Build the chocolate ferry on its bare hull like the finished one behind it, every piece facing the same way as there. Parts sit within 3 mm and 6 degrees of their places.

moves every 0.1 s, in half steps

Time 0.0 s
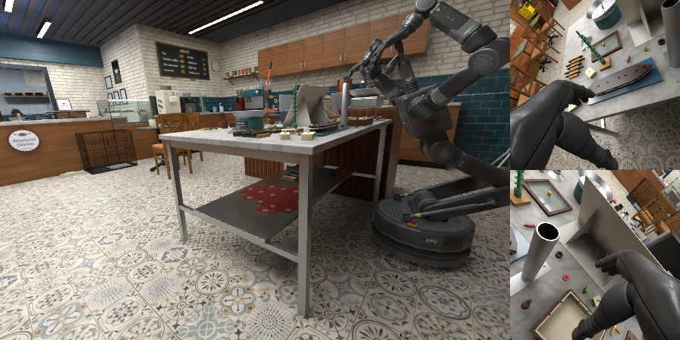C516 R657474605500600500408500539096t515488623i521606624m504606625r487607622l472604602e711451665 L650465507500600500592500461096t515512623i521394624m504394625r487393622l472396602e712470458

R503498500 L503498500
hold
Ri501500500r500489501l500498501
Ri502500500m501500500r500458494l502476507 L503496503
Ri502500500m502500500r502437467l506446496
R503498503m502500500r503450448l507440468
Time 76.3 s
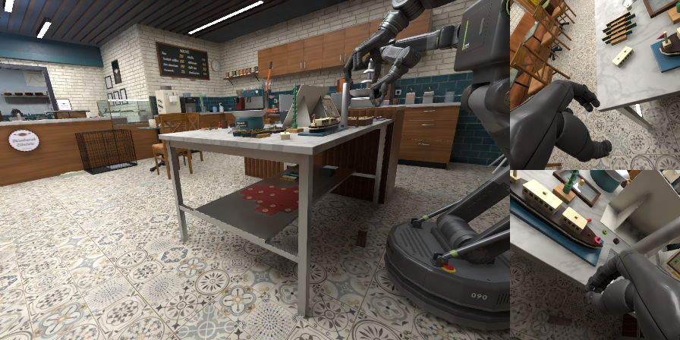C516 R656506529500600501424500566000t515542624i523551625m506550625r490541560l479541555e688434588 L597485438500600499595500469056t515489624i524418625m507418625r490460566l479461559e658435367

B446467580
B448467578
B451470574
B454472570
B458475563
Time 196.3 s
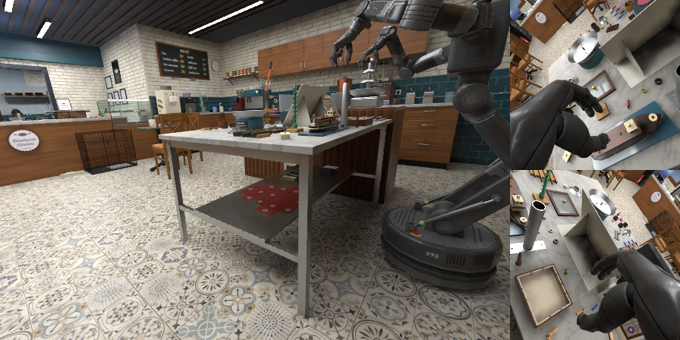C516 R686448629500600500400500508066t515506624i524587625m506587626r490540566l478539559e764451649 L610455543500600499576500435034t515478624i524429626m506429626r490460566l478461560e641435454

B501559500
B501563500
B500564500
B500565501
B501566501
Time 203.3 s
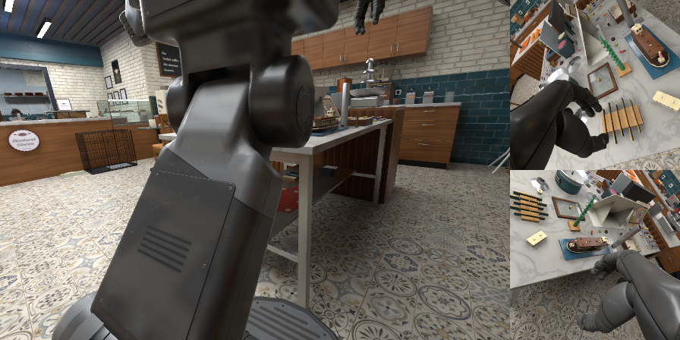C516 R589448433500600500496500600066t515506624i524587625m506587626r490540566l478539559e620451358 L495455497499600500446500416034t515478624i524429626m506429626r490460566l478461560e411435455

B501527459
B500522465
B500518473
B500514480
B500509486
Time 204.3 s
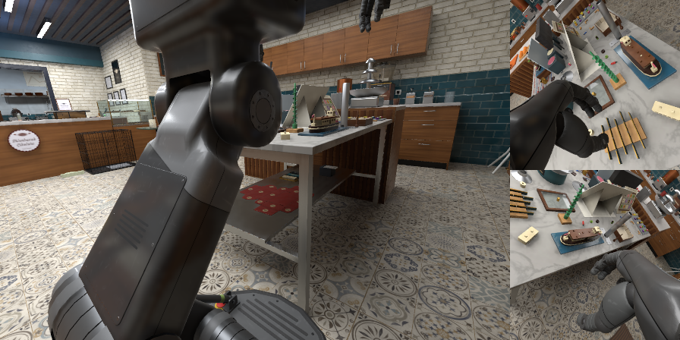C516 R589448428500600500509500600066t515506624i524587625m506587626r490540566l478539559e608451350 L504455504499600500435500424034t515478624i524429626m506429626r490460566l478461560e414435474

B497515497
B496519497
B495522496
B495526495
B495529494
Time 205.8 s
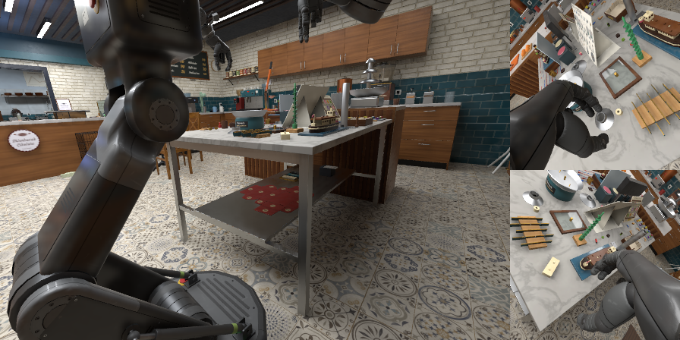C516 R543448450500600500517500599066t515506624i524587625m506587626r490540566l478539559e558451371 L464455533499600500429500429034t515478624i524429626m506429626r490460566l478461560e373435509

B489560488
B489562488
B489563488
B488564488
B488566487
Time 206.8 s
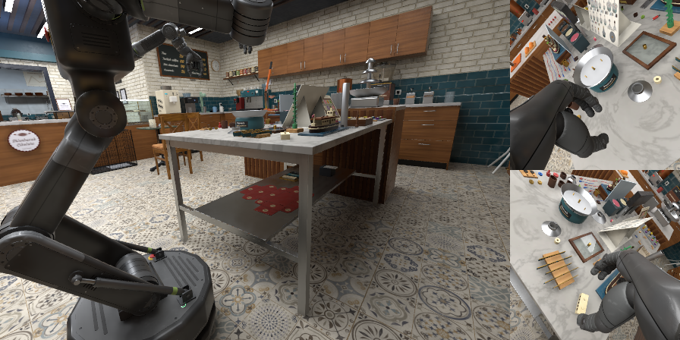C516 R492448482500600500526500597066t515506624i524587625m506587626r490540566l478539559e499451401 L421455571500600500423500436034t515478624i524429626m506429626r490460566l478461560e328435556

B487570486
B487570486
B488569487
B488568487
B488568487
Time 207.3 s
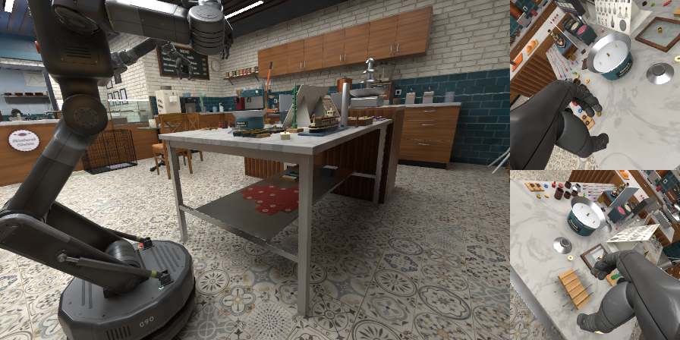C516 R466448500500600500531500595066t515506624i524587625m506587626r490540566l478539559e469451419 L400455593500600500420500440034t515478624i524429626m506429626r490460566l478461560e307435583

B487568487
B488565487
B488565487
B489562488
B488561488
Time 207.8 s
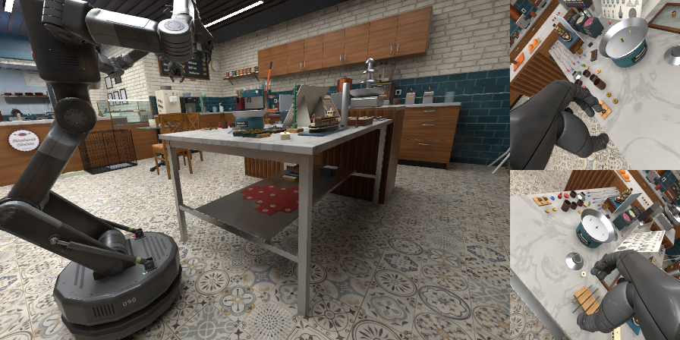C516 R442448519500600500535500594066t515506624i524587625m506587626r490540566l478539559e441451438 L380455615500600500417500444034t515478624i524429626m506429626r490460566l478461560e287435609

B489559488
B489558489
B490556490
B490553490
B491550490
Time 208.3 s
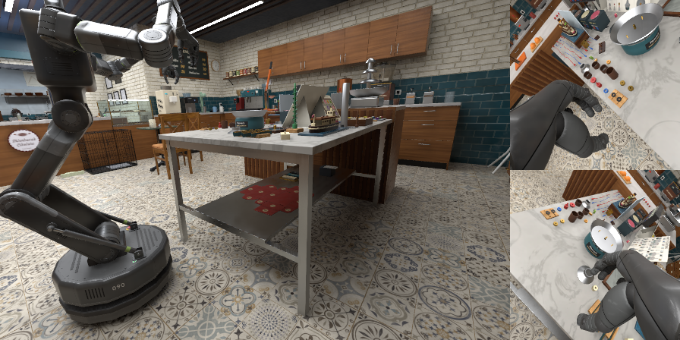C516 R422448537500600500539500592066t515506624i524587625m506587626r490540566l478539559e418451456 L364455635500600500415500447034t515478624i524429626m506429626r490460566l478461560e271435633

B491548490
B491546491
B492542492
B493539493
B493536493
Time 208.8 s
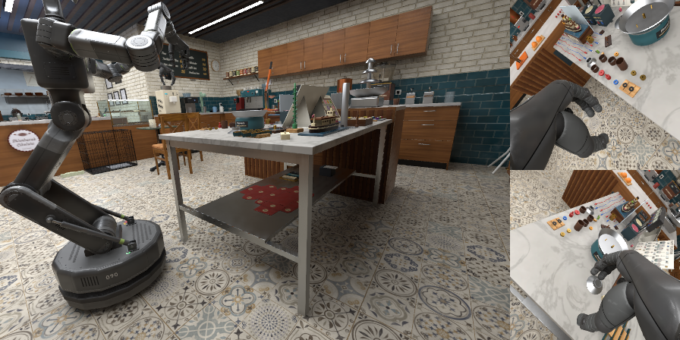C516 R407448550500600500542500591066t515506624i524587625m506587626r490540566l478539559e401451470 L352455651500600500413500450034t515478624i524429626m506429626r490460566l478461560e259435651

B494533493
B494529494
B495526495
B496523496
B497519496
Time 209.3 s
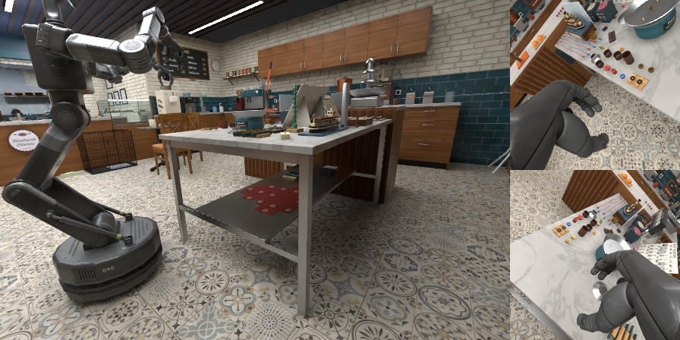C516 R398448559500600500544500590066t515506624i524587625m506587626r490540566l478539559e390451479 L345455661500600500412500452034t515478624i524429626m506429626r490460566l478461560e252435664

B497515497
B497512498
B498508499
B499504499
hold
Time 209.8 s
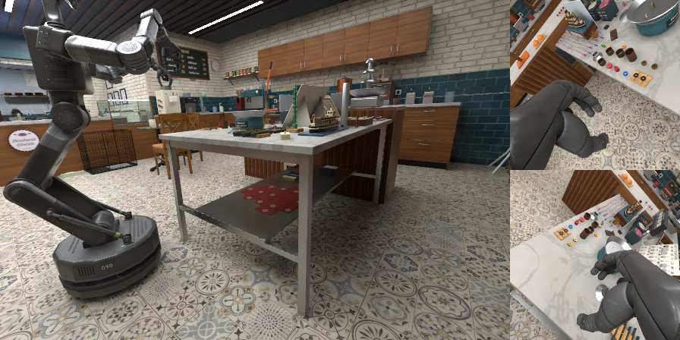C516 R394448563500600500544500590066t515506624i524587625m506587626r490540566l478539559e385451482 L342455665500600500412500453034t515478624i524429626m506429626r490460566l478461560e249435668

hold
hold
hold
hold
hold
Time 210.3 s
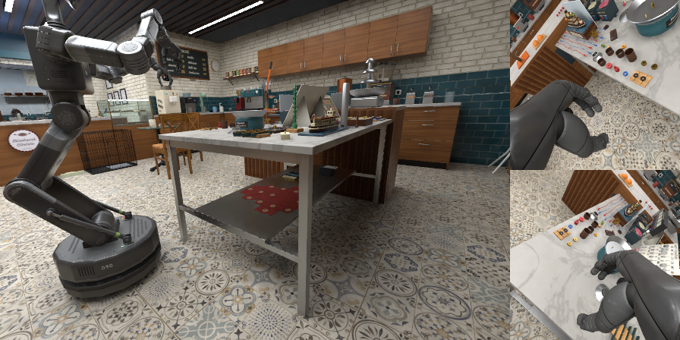C516 R395448563500600500544500590066t515506624i524587625m506587626r490540566l478539559e385451483 L343455665500600500412500453034t515478624i524429626m506429626r490460566l478461560e249435668

hold
hold
hold
B500503496
B499509490
B498516481
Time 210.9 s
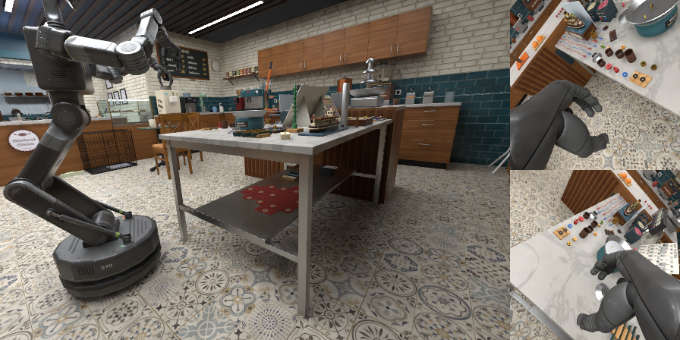C516 R395448562500600500545500589066t515506624i524587625m506587626r490540566l478539559e384451482 L344455664499600501411500454034t515478624i524429626m506429626r490460566l478461560e250435670

B497522474
B497528467
B496534460
B496540452
B496544447
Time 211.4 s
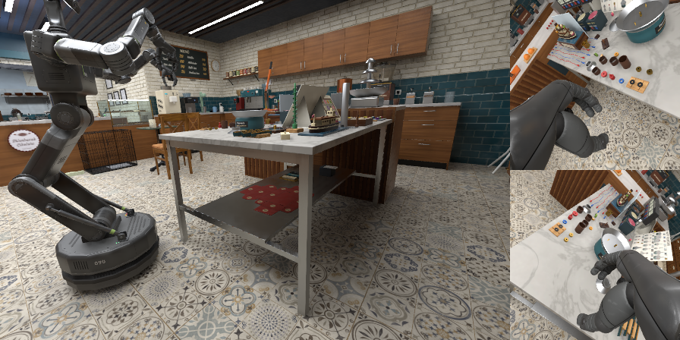C516 R388448560500600500557500582066t515506624i524587625m506587626r490540566l478539559e367451482 L351455668500600501406500466034t515478624i524429626m506429626r490460566l478461560e259435685

B496549441
B495554437
B495558432
B495561427
B496562425
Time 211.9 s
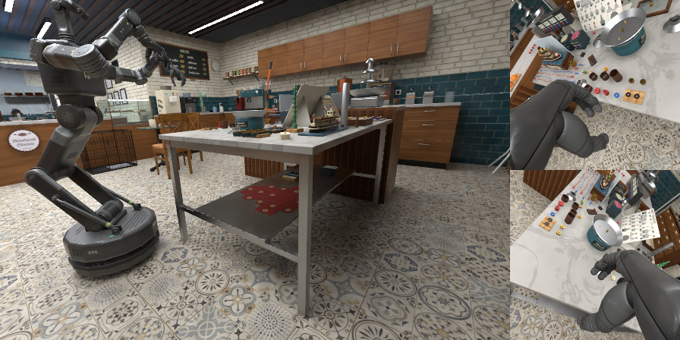C516 R376448557500600500575500567066t515506624i524587625m506587626r490540566l478539559e338451487 L366455671500600501401500489034t515478624i524429626m506429626r490460566l478461560e280435710

B495564424
B495567421
B495567420
B496566422
B496566422
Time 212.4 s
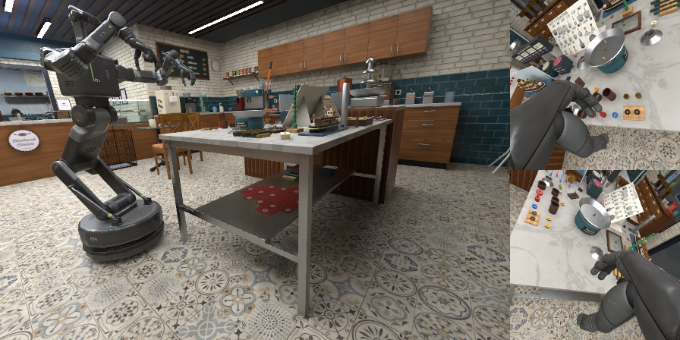C516 R361448559500600500590500543066t515506624i524587625m506587626r490540566l478539559e305451502 L384455671500600501402500518034t515478624i524429626m506429626r490460566l478461560e313435732

B496565423
B495562426
B495560429
B495556433
B496553437
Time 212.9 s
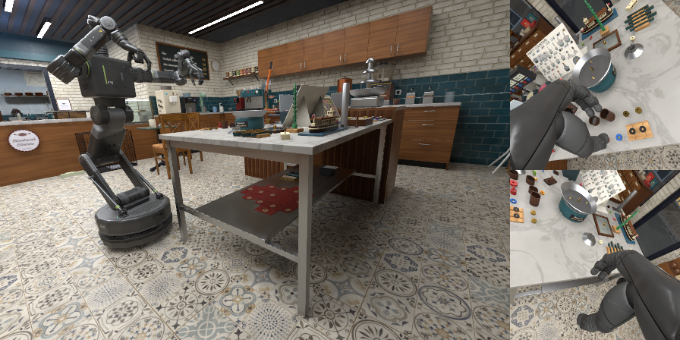C516 R349448564500600500599500517066t515506624i524587625m506587626r490540566l478539559e279451524 L401455666500600500410500543034t515478624i524429626m506429626r490460566l478461560e348435744

B496549442
B496544447
B496539453
B496533460
B497527468
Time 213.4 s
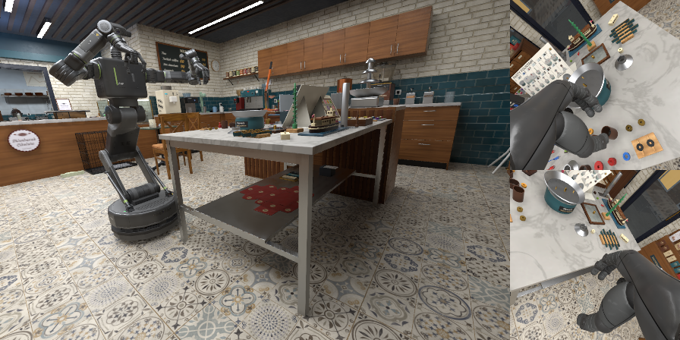C516 R342448569500600500600500498066t515506624i524587625m506587626r490540566l478539559e265451543 L411456660500600500419500559034t515478624i524429626m506429626r490460566l478461560e374435746

B498521475
B498514483
B499508490
B500504497
B501505501
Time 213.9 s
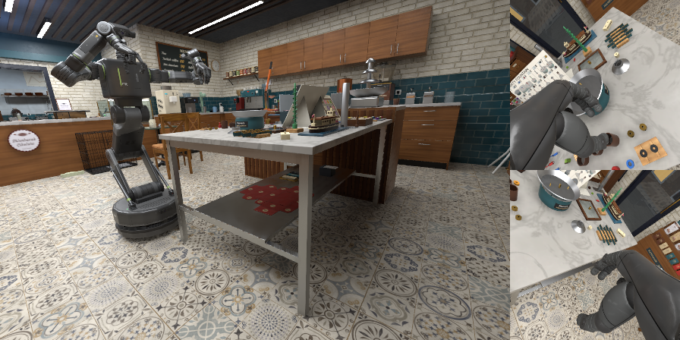C516 R339448571500600500600500493066t515506624i524587625m506587626r490540566l478539559e261451549 L414455657500600501423500564034t515478624i524429626m506429626r490460566l478461560e382435745

B502510504
B503517505
B504525506
B505531508
B506536510
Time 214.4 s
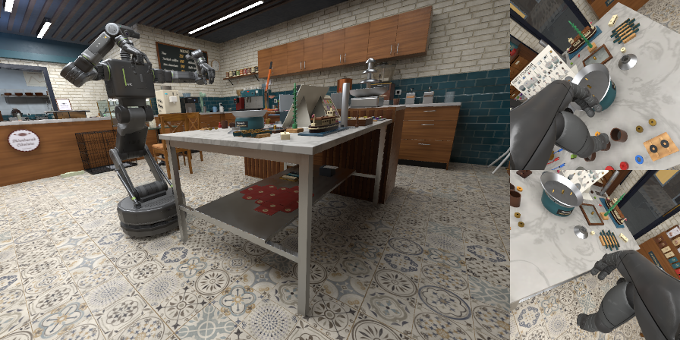C516 R348448578500600500600500495066t515506624i524587625m506587626r490540566l478539559e272451556 L421455666500600501422500562034t515478624i524429626m506429626r490460566l478461560e388435754

B507540511
B508545512
B509551513
B509555514
B509557515
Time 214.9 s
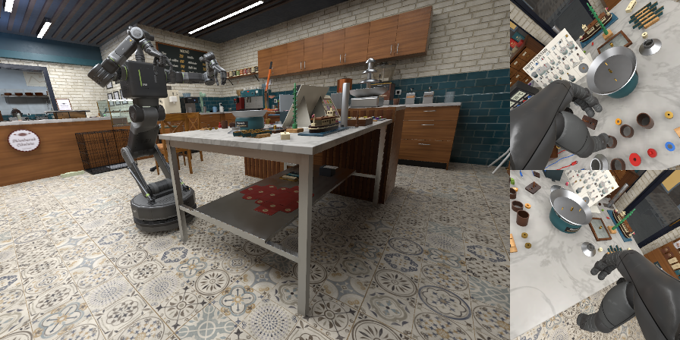C516 R371448598500600500600500499066t515506624i524587625m506587626r490540566l478539559e295451572 L440455690500600501419500559034t515478624i524429626m506429626r490460566l478461560e403435776

B510560517
B511563517
B511565517
B511565517
B511566518
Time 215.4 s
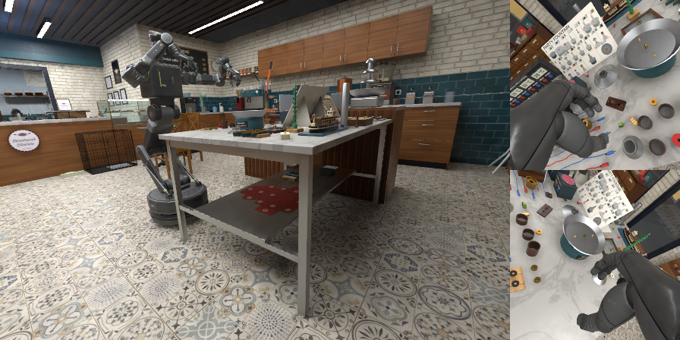C516 R401448628500600500600500505066t515506624i524587625m506587626r490540566l478539559e326451597 L464456724500600501415500553034t515478624i524429626m506429626r490460566l478461560e421435807

B511567518
B511566517
B511565517
B510562517
B509560516
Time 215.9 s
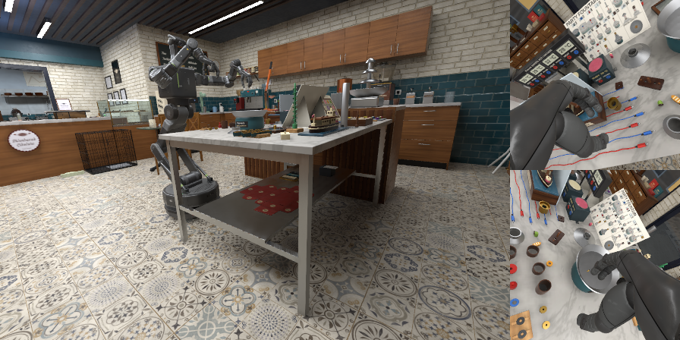C516 R430448661500600500599500512066t515506624i524587625m506587626r490540566l478539559e357451624 L486456760500600500412500548034t515478624i524429626m506429626r490460566l478461560e438435840

B509558515
B509553514
B509549514
B508545512
B507540511
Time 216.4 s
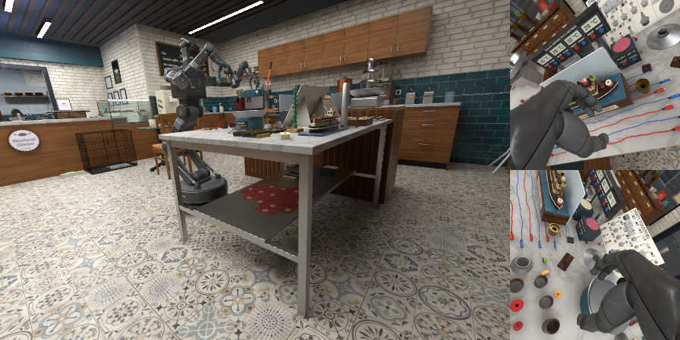C516 R451448688500600500599500517066t515506624i524587625m506587626r490540566l478539559e380451647 L502456790500600500410500543034t515478624i524429626m506429626r490460566l478461560e450435867

B506534509
B505529508
B504523506
B503516504
B502510503
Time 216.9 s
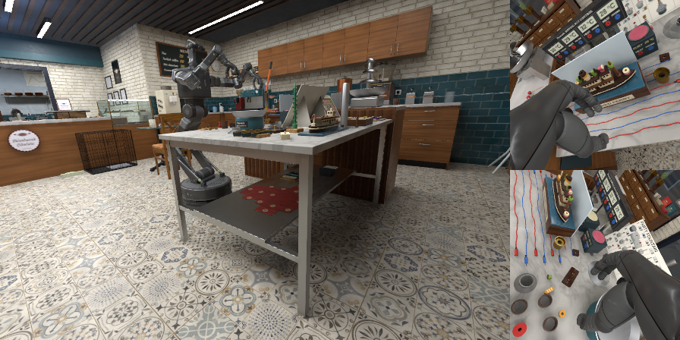C516 R461448702500600500598500520066t515506624i524587625m506587626r490540566l478539559e391451660 L510456806500600500409500541034t515478624i524429626m506429626r490460566l478461560e455435882

hold
hold
hold
R497502500 L497502500
R500512503e504514501 L500512503e503526497
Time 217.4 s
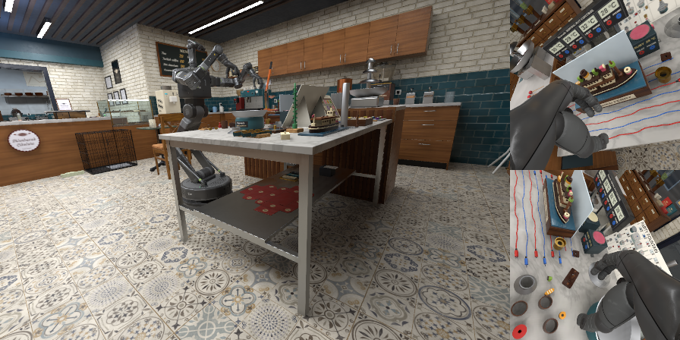C516 R461448702500600500598500520066t515506624i524587625m506587626r490540566l478539559e392451661 L510455806500600501409500541034t515478624i524429626m506429626r490460566l478461560e456435883

R500528503e506530500 L500528503e507550493
R500544500e507548498 L499544499e510570490
R499552499e506554497 L499552499500500500500e508572491
R497558497e503558497 L499556499e508572494
R497552497e504554496 L499552499e507566496
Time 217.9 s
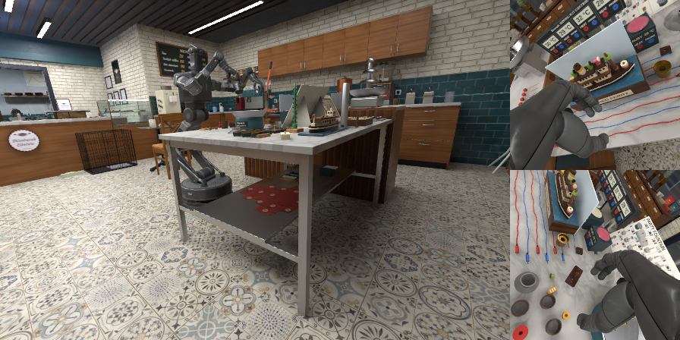C516 R462459703500600500598500520066t515506624i524587625m506587626r490540566l478539559e393463660 L511467806500600501409499541034t515478624i524429626m506429626r490460566l478461560e457450881

R497546497501500501500e508550497 L497544497e508560494
R497542500e510548496 L497542500e508558494
R497544500e510550496 L497544500e508558494
R497544500e511548494 L497544500e510558496
R497546500e510550493 L497544500e511560494
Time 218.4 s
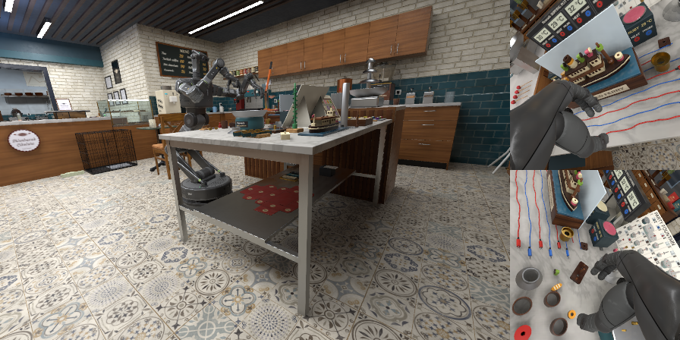C516 R462472703499600501598501520066t515506624i524587625m506587626r490540566l478539559e395476659 L511479806500600501409500541034t515478624i524429626m506429626r490460566l478461560e459465880

R497542500e513548493 L496542499e511560494
R496542499e513550493 L496542499e511562494
R496536499e515546493 L497536500e514560491
R494526500499500499500e518538493 L497526500e517556488
L494508500e513538490
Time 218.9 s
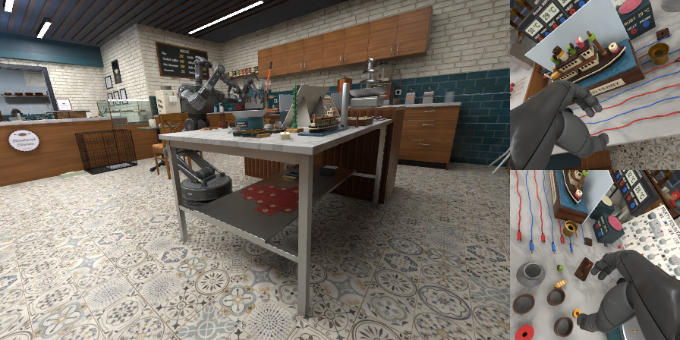C516 R462482703499600500598501520066t515506624i524587625m506587626r490540566l478539559e399487657 L511489806500600501409500540034t515478624i524429626m506429626r490460566l478461560e462480879

R496498501 Le507516493
R496494501
hold
hold
hold
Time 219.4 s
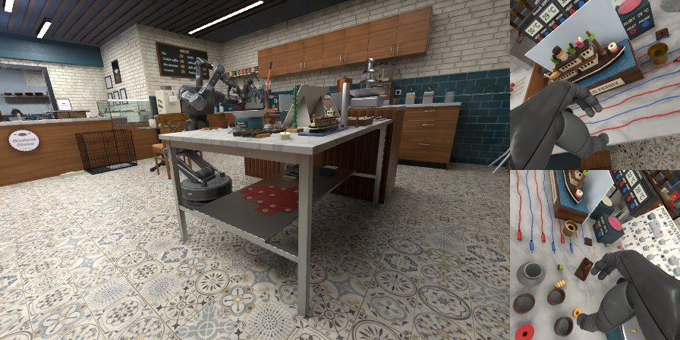C516 R461481703500600500598500520066t515506624i524587625m506587626r490540566l478539559e400488657 L510489806500600501409500541034t515478624i524429626m506429626r490460566l478461560e463482878

R506506500500506500500t500501500i500499500m500499500e497498497
R513512498501516499500e496492496
R527522498501530499500e496482493 L497498500
R538534498500542500500e501476496
R549544498500550500500e517486508
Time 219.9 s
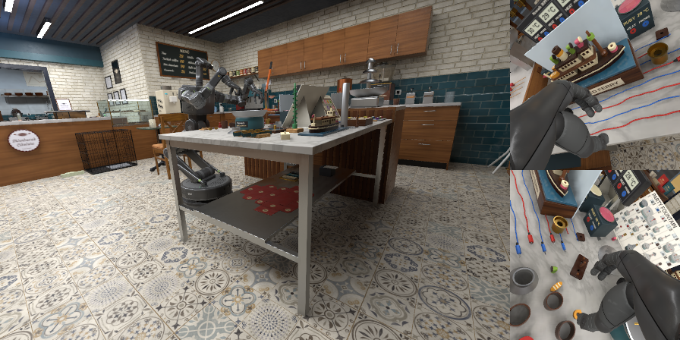C516 R467486703500600500600500502064t515507624i524586625m506586626r490540566l478539559e399485656 L510489806500600501409500541034t515478624i524429626m506429626r490460566l478461560e463482878

R555548498499558499500
R558550498499560499500
R559550499500562500500e546494530
R559550499500562500500e547490535
R558550498499562499500e550494543
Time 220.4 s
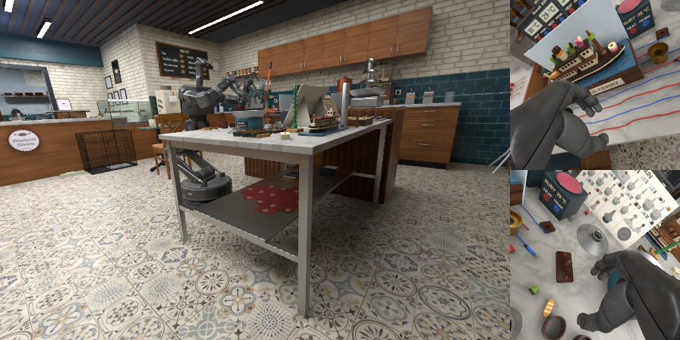C516 R482499703499600501588501452064t515507624i524586625m506586626r490540566l478539559e409484663 L510489806500600501409500541034t515478624i524429626m506429626r490460566l478461560e463482878

R557550499499560499500e552490547
R557552499499562499500e553492552
R559550496500564497500e556500563
R558550498501562499500e556500568
R557550499500560500500e553484571
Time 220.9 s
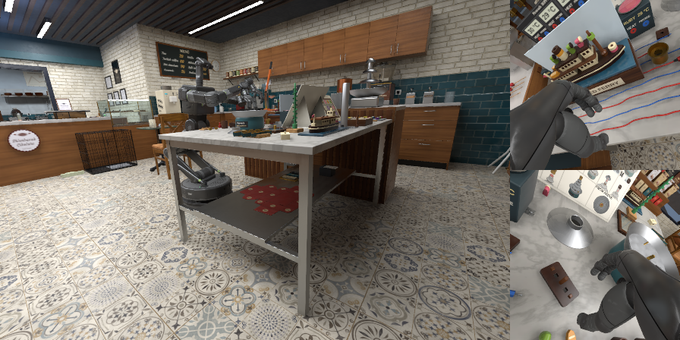C516 R497512703500600501551501414064t515507624i524586625m506586626r490540566l478539559e422483678 L510489806500600501409500541034t515478624i524429626m506429626r490460566l478461560e463482878

R551550499500556500500e552474573
R540544499499550499500e541486570
R525540497499540499500
R513534498499526499500
R506528497501514499500
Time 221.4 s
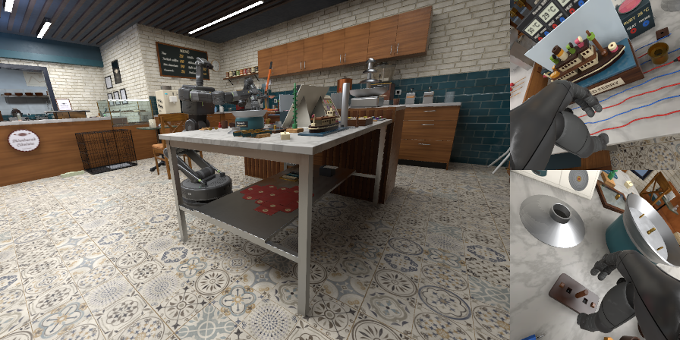C516 R506523703500600500514500401064t515507624i524586625m506586626r490540566l478539559e431481693 L510489806500600501409500541034t515478624i524429626m506429626r490460566l478461560e463482878

R499516499
hold
R497498500
hold
hold
R499510496
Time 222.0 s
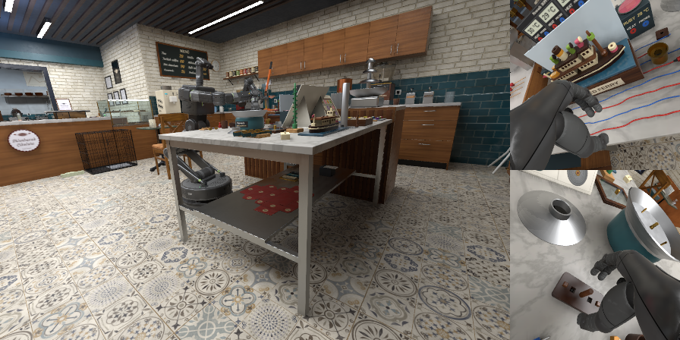C516 R507525703500600501512501401064t515507624i524586625m506586626r490540566l478539559e431482694 L510489806500600501409500541034t515478624i524429626m506429626r490460566l478461560e463482878

R499524496499500501500
R497536494
R499540499
R497532497
R497522500
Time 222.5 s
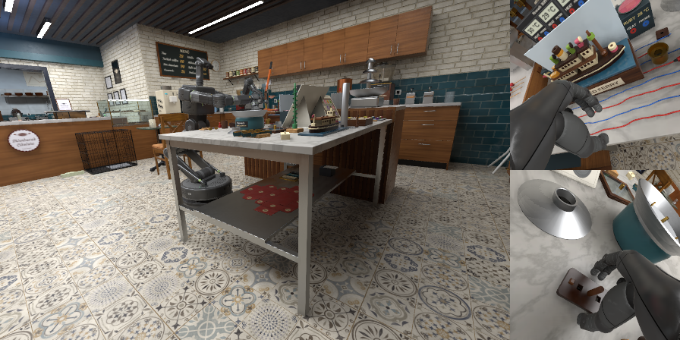C516 R507533702499600500512500401064t515507624i524586625m506586626r490540566l478539559e431486696 L510489806500600501409500541034t515478624i524429626m506429626r490460566l478461560e463482878

hold
hold
hold
Rt500503500i500497500m500497500
R497502500t500505500i500495500m500495500
Rt500505500i500495500
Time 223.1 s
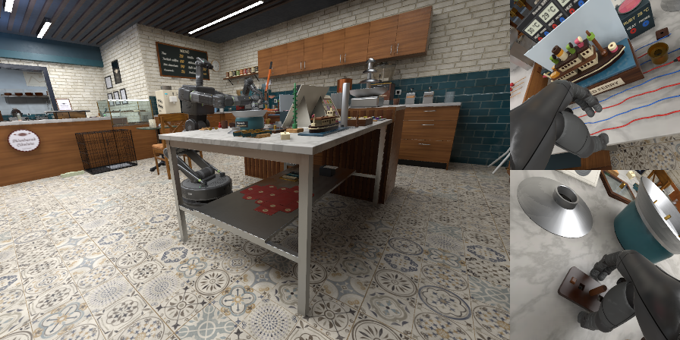C516 R507535702499600499512499401059t515510624i524582625m506585625r490540566l478539559e431487696 L510489806500600501409500541034t515478624i524429626m506429626r490460566l478461560e463482878

Rt500505500i500495500m500495500
Ri500495500m500495500
Rt500505500i500495500m500495500
Ri500495500m500495500
Rt500505500i500495500m500495500
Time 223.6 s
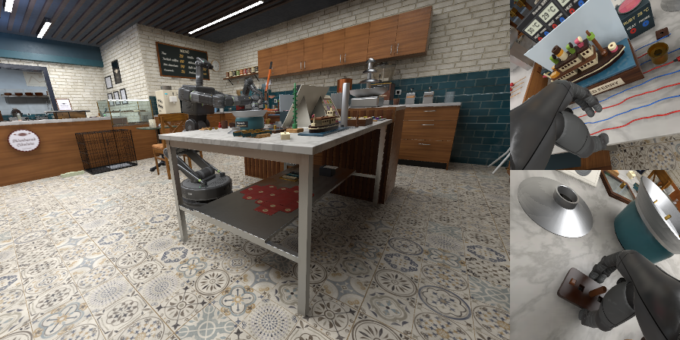C516 R507535702499600500512500401050t515513624i524577625m506579625r490540566l478539559e431487696 L510489806500600501409500541034t515478624i524429626m506429626r490460566l478461560e463482878

Ri500499500m500495500
Rt499500500m500495500
Rt500502500i499498500m500499500
Rt500507499i499496499m500497499r500500499
Rt501512499i499494499m500496499r500500497l501501498
Rt501513499m500495499
Ri500494500m500495499r500500497l501501497
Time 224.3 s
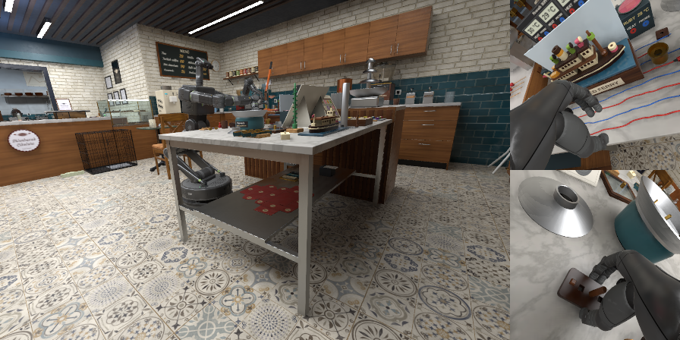C516 R507535703500600500512500401046t515515624i524576625m506576625r490540563l479540557e431487696 L510489806500600501409500541034t515478624i524429626m506429626r490460566l478461560e463482878

Rm500494499r500500497
R497502497t501512498i500493499l500500498
Rr500500497l500500498
hold
Rr500501497l500501498
R497496500
R497486500
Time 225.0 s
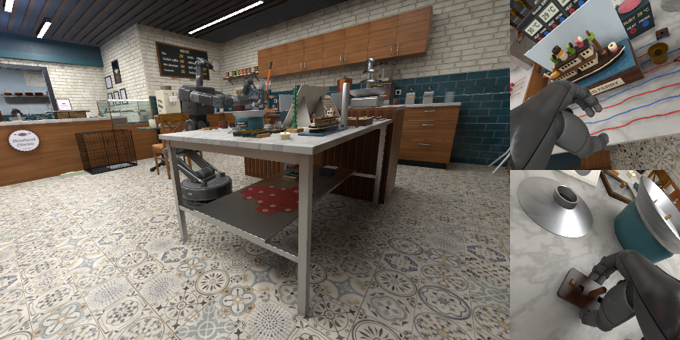C516 R507535702499600500512500401045t515515624i524575625m506575625r490541558l478541553e431487696 L510489806500600501409500541034t515478624i524429626m506429626r490460566l478461560e463482878

R497472500t500513499r500501498l500501498
R497454497
R496434499
R497412497r500501499e507450496
R497396500e507436498
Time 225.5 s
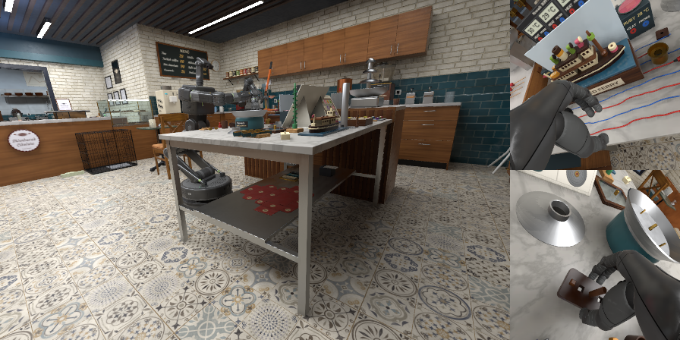C516 R507523702499600500512500401045t515515625i524575625m506575625r490542556l478542551e432481694 L510489806500600501409500541034t515478624i524429626m506429626r490460566l478461560e463482878

R499384499e506418500
R497392500e504412504
R497404500e502414507
R497428500e496434507
R497452500e496456507
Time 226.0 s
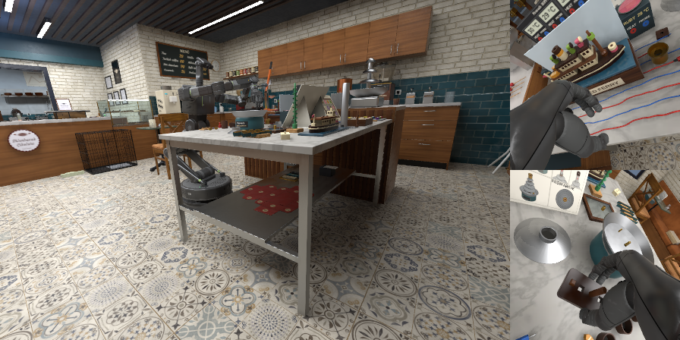C516 R507499702499600500512500401045t515515625i524575625m506575625r490542556l478542551e432461695 L510489806500600501409500541034t515478624i524429626m506429626r490460566l478461560e463482878

R497472497e496474504
R497486497
Rt502513498
hold
R497498500
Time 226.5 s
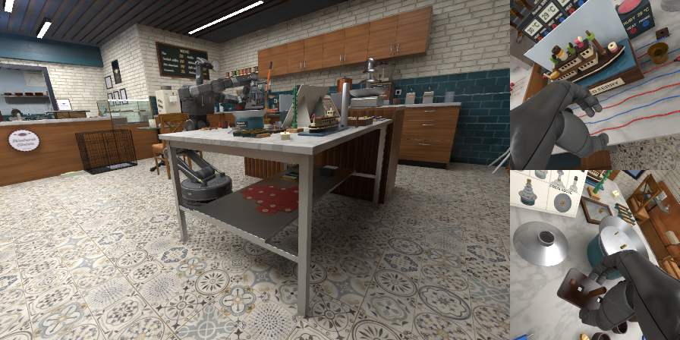C516 R507495702499600500512500401045t515515624i524575625m506575625r490542556l478542551e432457695 L510489806500600501409500541034t515478624i524429626m506429626r490460566l478461560e463482878

B500501499
B502499489
B506496472
B510494455
B512492444
